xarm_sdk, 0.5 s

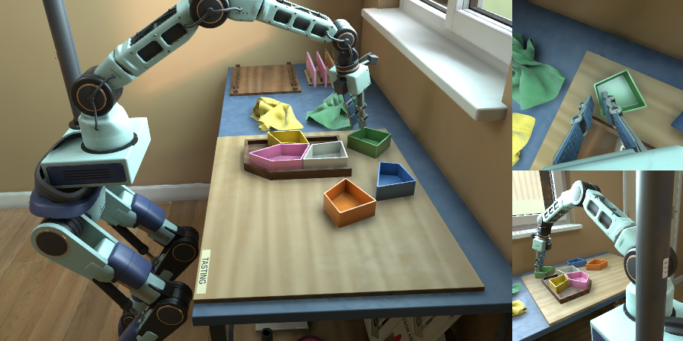R 732 127 91, 25 21 -95, 63 -77 0, 22. Base. Camera 435 -1119 642, -1 87 -49, 100 -2 -5
arm.set_servo_cartesian([731.6, 127.1, 90.7, -179.8, -18.8, 39.2])
arm.set_gripper_position(136)
base.move(0.0, 0.0, 0.0)

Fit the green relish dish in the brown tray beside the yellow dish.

arm.set_servo_cartesian([731.6, 127.1, 54.3, -180.2, -19.1, 39.4])
base.move(-0.1, 0.0, 0.0)
